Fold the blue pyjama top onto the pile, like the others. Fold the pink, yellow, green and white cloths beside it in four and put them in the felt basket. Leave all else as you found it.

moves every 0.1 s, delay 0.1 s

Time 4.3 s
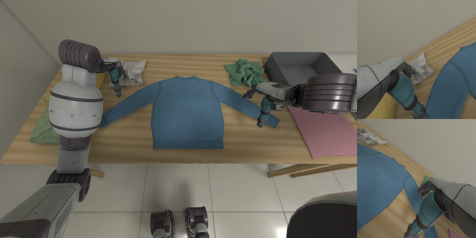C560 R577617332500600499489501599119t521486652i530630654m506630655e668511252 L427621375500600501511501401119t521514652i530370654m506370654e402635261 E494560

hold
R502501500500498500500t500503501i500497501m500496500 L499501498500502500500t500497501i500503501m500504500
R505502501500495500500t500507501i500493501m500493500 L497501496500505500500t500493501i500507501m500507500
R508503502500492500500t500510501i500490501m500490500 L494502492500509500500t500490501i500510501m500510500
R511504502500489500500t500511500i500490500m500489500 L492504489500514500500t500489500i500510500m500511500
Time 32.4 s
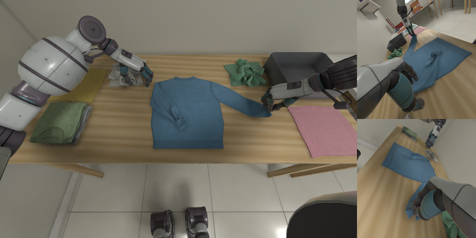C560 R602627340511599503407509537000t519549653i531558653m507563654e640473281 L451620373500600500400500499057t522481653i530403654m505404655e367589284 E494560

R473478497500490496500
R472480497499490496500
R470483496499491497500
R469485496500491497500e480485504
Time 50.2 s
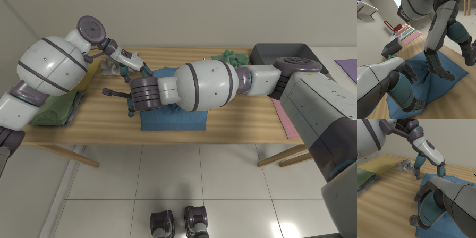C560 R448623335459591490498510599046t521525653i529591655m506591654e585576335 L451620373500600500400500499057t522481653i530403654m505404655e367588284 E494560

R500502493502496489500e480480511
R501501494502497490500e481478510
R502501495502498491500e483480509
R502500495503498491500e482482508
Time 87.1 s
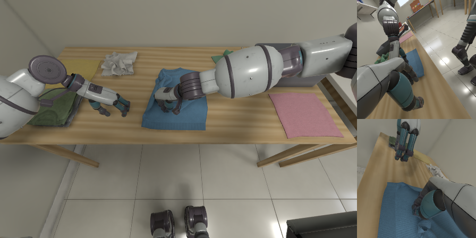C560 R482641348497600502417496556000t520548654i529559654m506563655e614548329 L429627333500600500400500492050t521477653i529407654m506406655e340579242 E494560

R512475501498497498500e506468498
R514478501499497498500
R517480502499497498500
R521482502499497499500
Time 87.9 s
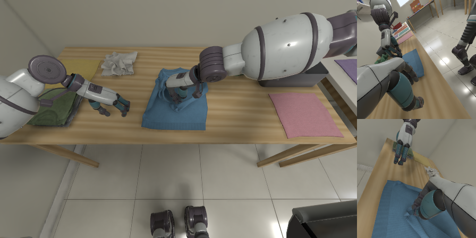C560 R498625350500600500413500549000t520548654i529559654m506563655e626529322 L429626333500600500400500492050t521477653i529407654m506406655e340578242 E494560

R508497501
hold
R500500501
hold
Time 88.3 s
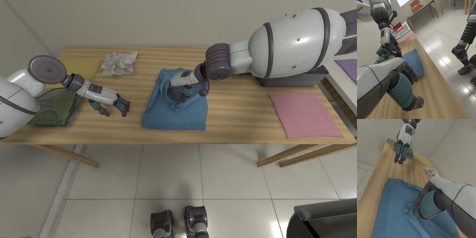C560 R501624350500600500412500548000t520548654i529559654m506563655e629525319 L429626333500600500400500492050t521477653i529407654m506406655e340579242 E494560

hold
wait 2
R505500501
R512500501
R521501502
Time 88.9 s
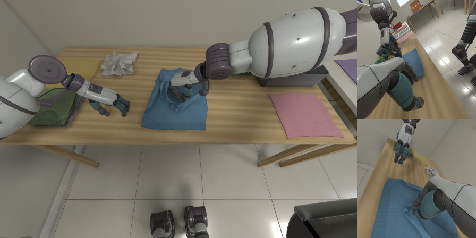C560 R502624350501600500412501548000t520548654i529559654m506563655e630525319 L429626333500600500400500492050t521477653i529407654m506406655e340578242 E494560

R526501503
R528501504e519494482
R528501504
R527501503
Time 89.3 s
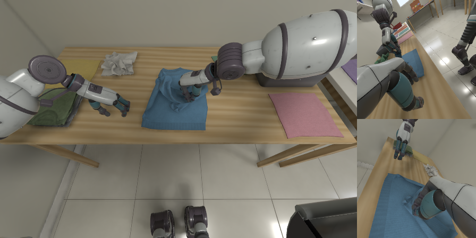C560 R512624351500600500412500548000t520548654i529559654m506562655e637524312 L429626333500600500400500492050t521477653i529407654m506406655e340578242 E494560

R528500503e519505479
R528501503e521511477
R529501504
R528501504
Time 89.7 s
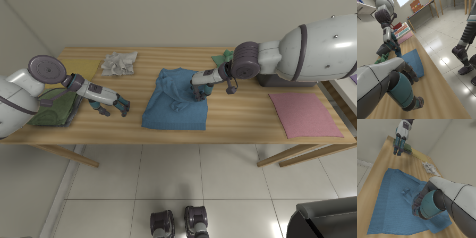C560 R524625353500600500412500548000t520548654i529559654m506563655e646526303 L429626333500600500400500492050t521477653i529407654m506406655e340579242 E494560

R527501503
R527501503
R527501504e517509477
R523501503e513510481
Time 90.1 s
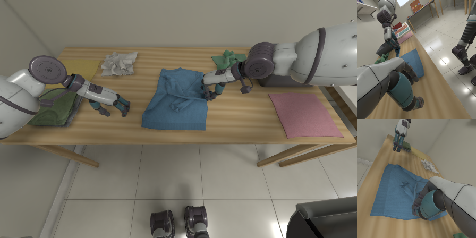C560 R536625354500600500412500548000t520548654i529559654m506563655e653528294 L429627333500600500400500492050t521477653i529407654m506406655e340579242 E494560

R517501502
R508499502
R502501500
hold
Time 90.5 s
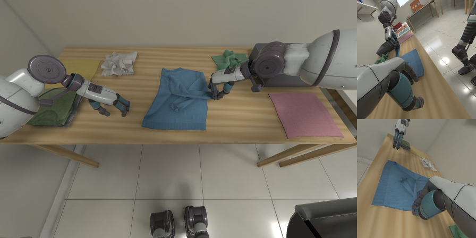C560 R543625355500600500412500548000t520548654i529559654m506563655e656530288 L429626333500600500400500492050t521477653i529407654m506406655e340578243 E494560

hold
hold
hold
hold
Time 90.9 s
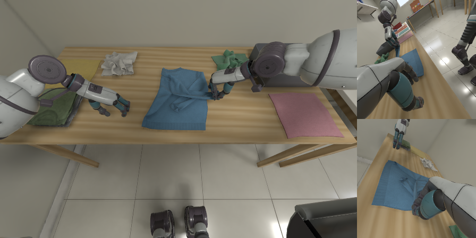C560 R543625355500600500412500548000t520548654i529559654m506563655e656530288 L429626333500600500400500492050t521477653i529407654m506406655e340578242 E494560

L501501500m500501500
L504502501t500497500i500503500m500503500
L509504501t500494500m500502500
L516506502500501500500t500499500i501500500
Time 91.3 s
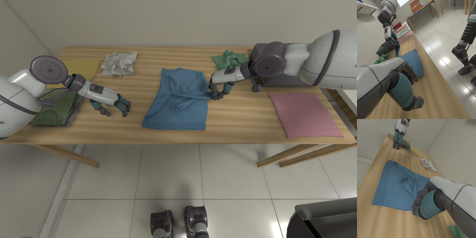C560 R543625355500600500412500548000t520548654i529559654m506563655e656530288 L430627333500600500400500492047t521476653i529408654m506408655e341579243 E494560

L520508503t500498500i500501500m500501500
L522509503t500501500
L522510503500501500500
L522510503
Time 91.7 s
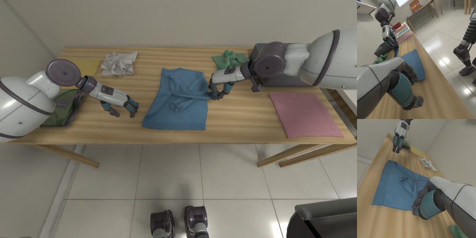C560 R543625355500600500412501548000t520548654i529559654m506563655e656530288 L439630334500600500400500493044t521474653i530410654m506409655e344584247 E494560

L522509504500501500500
L522509503e510509513
L521509503500501500500
L517507502
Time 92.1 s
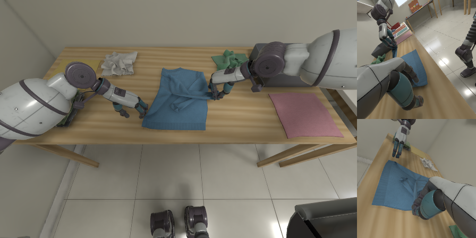C560 R543625355500600500412501548000t520548654i529559654m506563655e656530288 L448635336500600500400500494044t521474653i529410654m506410655e349589253 E494560

L512506501
L506502501
hold
L500500500
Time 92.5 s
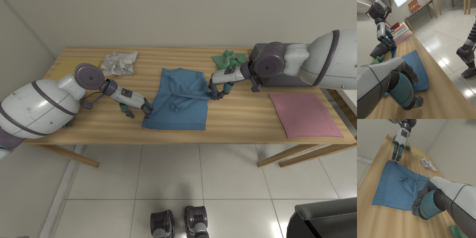C560 R543625355500600500412500548000t520548654i529559654m506563655e656530288 L453636336500600500400500495044t521474653i529410654m506410655e352592257 E494560

hold
hold
L501502500501500499500
L502504500501500498500
L503507499500500496500
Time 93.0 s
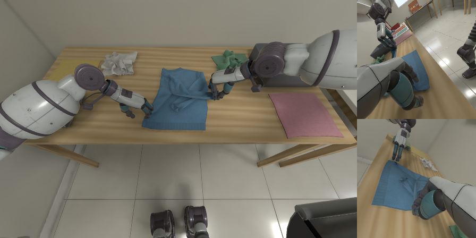C560 R543625355500600500412500548000t520548654i529559654m506563655e656530288 L453637336501600500400501495044t521474653i529410654m506410655e352592256 E494560

L504509500500500495500
L504510500500500495500
L503511500500500496500
L501512500500500497500
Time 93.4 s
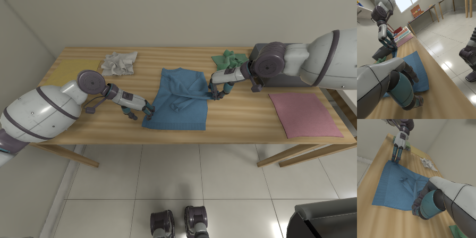C560 R543625355500600500412500548000t520548654i529559654m506563655e656530288 L455641336507600500400507495044t521474653i529410654m506410655e352595254 E494560

L500512499500500497500
L500510499
L500508500
hold
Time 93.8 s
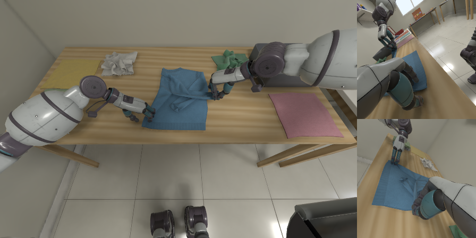C560 R543625355500600500412500548000t520548654i529559654m506563655e656530288 L455645336511599500401511495044t521474653i529410654m506410655e353597252 E494560

hold
hold
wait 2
L501503500t500498500i500503500m500504500
L502503500t500496500i500504500m500505500
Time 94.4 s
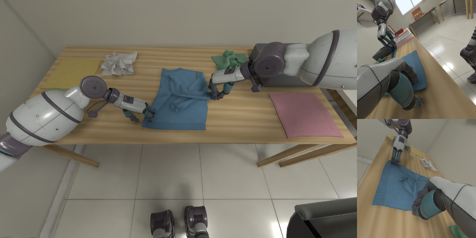C560 R543625355500600500412500548000t520548654i529559654m506563655e656530288 L455645336510600500401510495044t522474653i529410654m506410655e353597252 E494560

L502503500i500504500m500505500
L503503500i500504500m500505500
Lt500495500i500504500m500505500
L503503500i500504500m500505500
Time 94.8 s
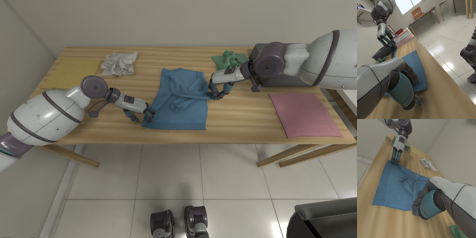C560 R543625355500600500412500548000t520548654i529559654m506563655e656530288 L456645337510600500401510495037t522473653i529415654m506416655e353597253 E494560

L503503500t500495500i500504500m500505500
L503504500t500495500i500504500m500505500
L503504500t500494500i500504500m500505500
L503504500t500493500i500504500m500505500
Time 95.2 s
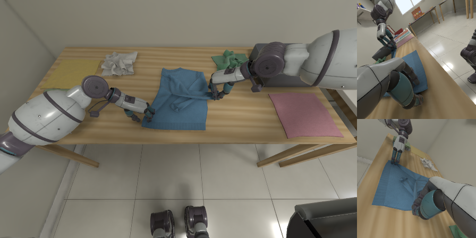C560 R543625355500600500412500548000t520548654i529559654m506563655e656530288 L456645337509600500401509495030t522472654i529420654m506422655e354598253 E494560

L503504500t500493500i500504501m500505500
L503504500t500492499i500504500m500505499
L503504500t500492499i500505500m500506500
L503504500t500492500i500507500m500505500
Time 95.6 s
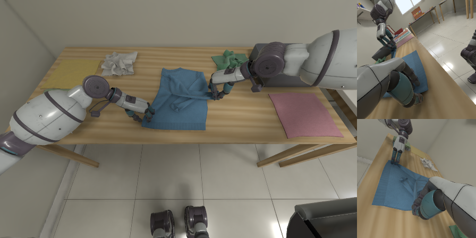C560 R543625355500600500412500548000t520548654i529559654m506563655e656530288 L457645337509600500401509495020t522467654i529425655m506428654e354598253 E494560

Lt500494500m500505500
L502504500t500494500i500506500m500505500
L503504500t500491499i500507499m500505500
L503504500t500491499i500507499m500505500
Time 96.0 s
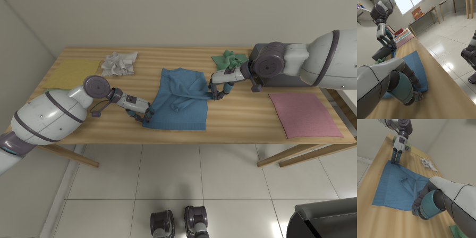C560 R543625355500600500412500548000t520548654i529559654m506563655e656530288 L458645337510600500401510495009t521463654i529432655m506435655e354598254 E494560

Lt500492499i500506499m500504499
Lt500493500m500503500
Lt500493500
Lt500492499
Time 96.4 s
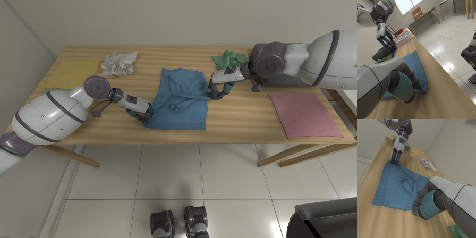C560 R543625355500600500412500548000t520548654i529559654m506563655e656530288 L458646337510600500401510495000t521456654i529437655m506439655e354598254 E494560

L501504500t500490499i500502500
Lt500491499
Lt501484495i500508497m500504497
Lt502473490i499516494m501508496
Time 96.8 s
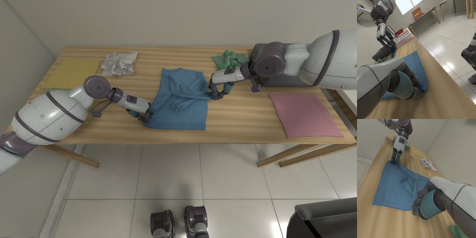C560 R543625355500600500412500548000t520548654i529559654m506563655e656530288 L458645337510600500401510495000t521454655i530436655m506438655e354598254 E494560

Lt504466486i499521491m501511494
hold
hold
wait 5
L501500500500500502500
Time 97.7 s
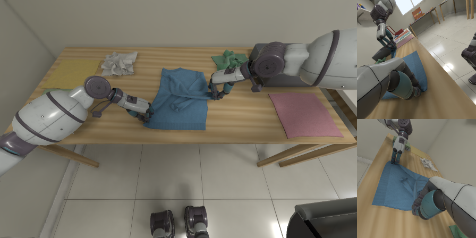C560 R543625355500600500412500548000t520548654i529559654m506563655e656530288 L458646337510599500401510495000t521452654i528438655m505440655e354599254 E494560

L502497500500500504500
L503493500500500506500
L504489500500500508500
L506488500500500509500
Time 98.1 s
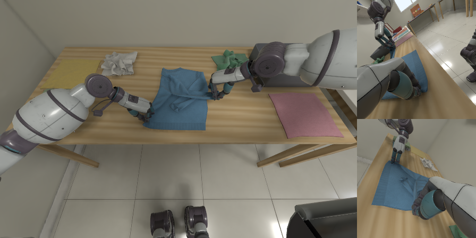C560 R543625355500600500412500548000t520548654i529559654m506563655e656530288 L459644336505600500400505495000t521452654i528438655m505440655e355598256 E494560

L508489500500500509500
L509490500499500510500
L510491500499500510500
L511491500500500509500
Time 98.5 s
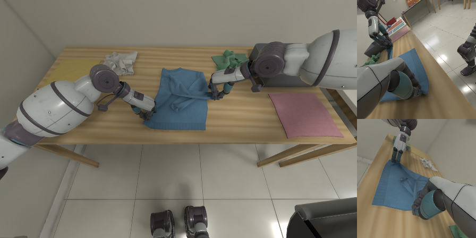C560 R543625355500600500412501548000t520548654i529559654m506563655e656530288 L461640336491600500401491495000t521452654i528438655m505440655e358596264 E494560

L512493500500500509500
L513494500499500510500
L514495499499500510500
L514496500499500509500
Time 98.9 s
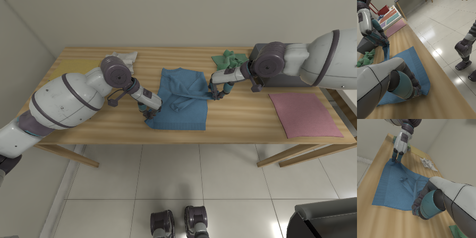C560 R543625355500600500412501548000t520548654i529559654m506563655e656530288 L466637336477597499403477495000t521452654i528438655m505440655e364596273 E494560

L514499500500500509500e517497524
L513500500500500510500
L513500499500500510500
L513501499499500509500
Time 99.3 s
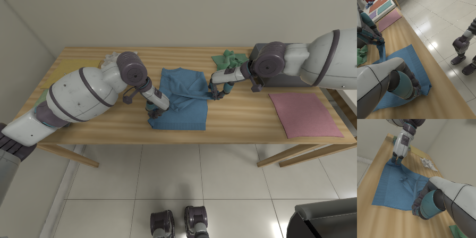C560 R543625355500600500412501548000t520548654i529559654m506563655e656530288 L471635336464593499407464495000t521452654i528438655m505440655e371595283 E494560

L513503500499500509500
L511505500500500509500
L511506499500500510500
L510507499500500510500
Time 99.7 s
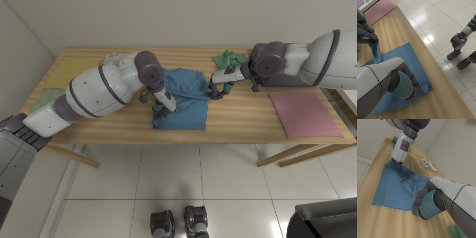C560 R543625355500600500412501548000t520548654i529559654m506563655e656530288 L475636336452587498413452496000t521452654i528438655m505440655e379595292 E494560

L508508500500500509500
L506509500499501509500e516496514
L505510500499501509500e514491516
L504508500500500507500e510490514
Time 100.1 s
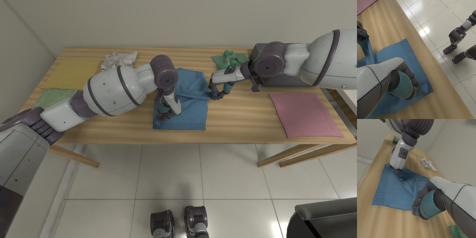C560 R543625355500600500412501548000t520548654i529559654m506563655e656530288 L478640336440580497420440496000t521451654i528438655m505440655e387595298 E494560

L502506500500500505500e506491510
L500503500500500503500e503494506
hold
hold
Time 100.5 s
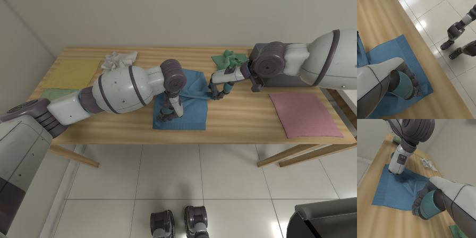C560 R543625355500600500412500548000t520548654i529559654m506563655e656530288 L479642336433574497426433497000t521451654i528438655m505440655e390591303 E494560

hold
L501500500
hold
hold
